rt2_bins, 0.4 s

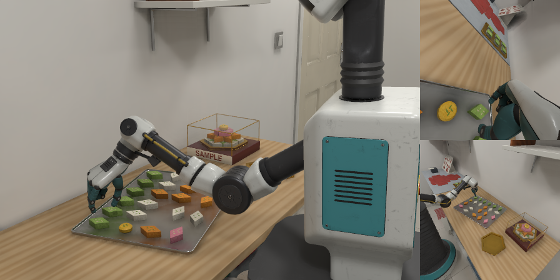R 661 -125 66, 23 -7 -97, 40 92 3, 29, tips 15 17 124, 15 77 125, 6 44 74, -10 41 66, -21 39 60. Base. Camera -70 738 610, 41 -86 -32, -90 -43 -2

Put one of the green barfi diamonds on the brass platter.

0 137 135 117 125 129 130 179 128 128 128 128 128 128 128 128 128 128 128 128 128 128 128 128 128 128
